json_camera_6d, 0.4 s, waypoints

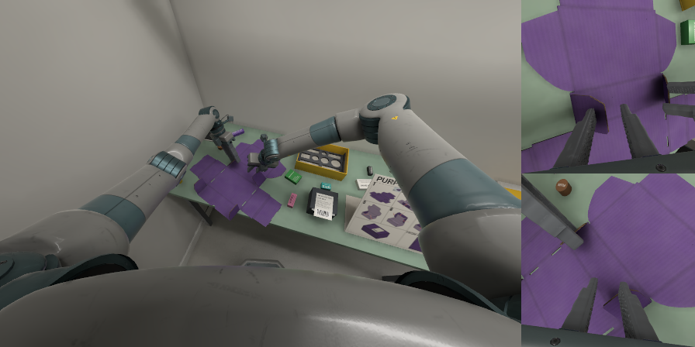R -37 -18 878, -33 26 90, 94 7 33, 34. L -137 -77 929, 34 69 64, 72 24 -65, 40. Base. Head 3 57. Camera 807, 0 -54 -84
{"right": {"position": [-0.037, -0.018, 0.878], "rotation": [-0.027, -0.962, 0.271, 0.942, 0.066, 0.329], "gripper": 0.034}, "left": {"position": [-0.137, -0.077, 0.929], "rotation": [0.601, -0.681, 0.419, 0.723, 0.239, -0.648], "gripper": 0.040}, "base": [0.000, 0.000, 0.000], "head": [0.049, 0.999]}

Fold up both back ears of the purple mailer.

{"right": {"position": [-0.020, -0.035, 0.860], "rotation": [-0.286, -0.938, 0.195, 0.926, -0.218, 0.308], "gripper": 0.018}, "left": {"position": [-0.141, -0.043, 0.895], "rotation": [0.566, -0.783, 0.258, 0.733, 0.336, -0.591], "gripper": 0.016}, "base": [0.000, 0.000, -0.001], "head": [0.050, 0.999]}
